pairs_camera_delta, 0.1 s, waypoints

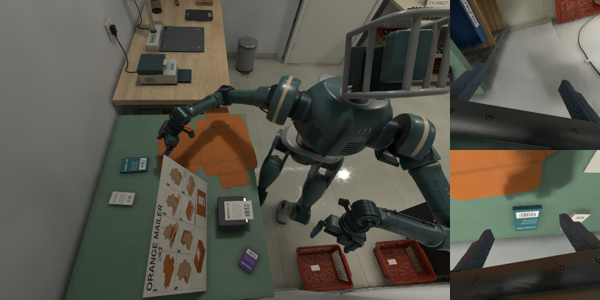R -287 -15 921, -56 57 60, 31 82 -49, 100. L 376 330 728, -14 71 69, 91 36 -19, 110. Base. Camera 901, 5 -54 -84

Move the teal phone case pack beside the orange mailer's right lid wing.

R: position x=-74 y=+33 z=+13 rotation rx=-1.2 ry=+1.4 rz=+7.5 | L: position x=+0 y=+0 z=+0 rotation rx=+0.0 ry=-0.4 rz=+0.1 | base forward=+0 left=+0 turn_left=+0.0
